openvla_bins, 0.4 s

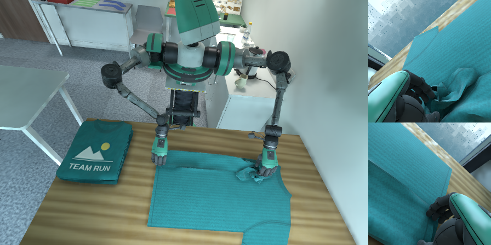R -113 189 890, -11 64 76, -2 77 -64, 46, tips 15 16 124, 21 78 125, 4 77 125, -12 78 122, -28 80 109. L 389 243 871, -9 64 76, 2 -76 65, 25, tips 15 -27 124, 21 -67 125, 4 -67 125, -12 -68 122, -28 -69 109. Base. Camera 829, 10 -64 -76

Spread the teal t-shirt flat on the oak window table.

128 128 128 128 128 128 123 128 128 128 129 128 129 128 128 128 128 128 128 128 128 128 143 111 109 128 128 128 70 128 128 128 128 128 128 128 128 128 128 128 128 128 128 128 128 128 128
